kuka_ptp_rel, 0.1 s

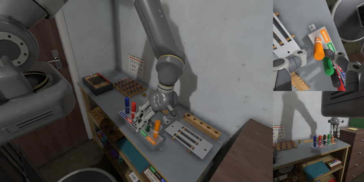R joints -8 47 -39 123 -113 -40 -32, 437 -190 140, -4 2 -100, -84 53 5, 29, tips 0 -27 176, 30 99 174, 0 25 178, -30 99 174. Torso joints 913. Base. Camera 80 -430 584, 57 61 -55, 74 -67 2

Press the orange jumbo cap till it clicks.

PTP_REL {A1 -0.78, A2 -0.62, A3 -1.24, A4 -0.30, A5 -1.37, A6 -2.00, A7 2.17}
GRIP(31.4)
SET_index({index_x 0.0, index_y 3.7, index_z -3.1})
SET_ring({ring_x 0.0, ring_y 4.2, ring_z -3.6})
